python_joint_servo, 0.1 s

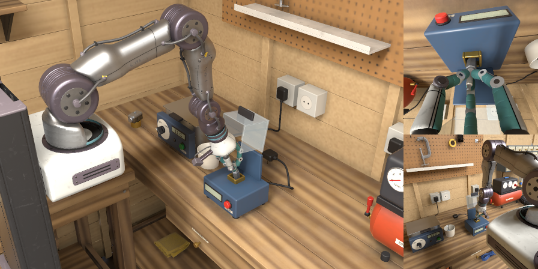R joints 7 64 110 -19 -60, 485 -53 132, 41 -5 -91, 56 80 21, 5, tips 0 -9 122, 7 4 123, -9 5 123. Torso joints 872. Camera -270 -896 899, 52 69 -51, 79 -61 -1
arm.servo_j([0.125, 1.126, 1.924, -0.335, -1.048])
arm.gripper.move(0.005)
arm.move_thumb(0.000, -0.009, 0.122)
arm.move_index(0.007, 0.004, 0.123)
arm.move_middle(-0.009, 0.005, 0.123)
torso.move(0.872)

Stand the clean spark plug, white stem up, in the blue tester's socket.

arm.servo_j([0.125, 1.143, 1.913, -0.342, -1.052])
arm.gripper.move(0.000)
arm.move_thumb(0.000, 0.002, 0.116)
arm.move_index(-0.009, -0.005, 0.112)
arm.move_middle(0.007, -0.006, 0.112)
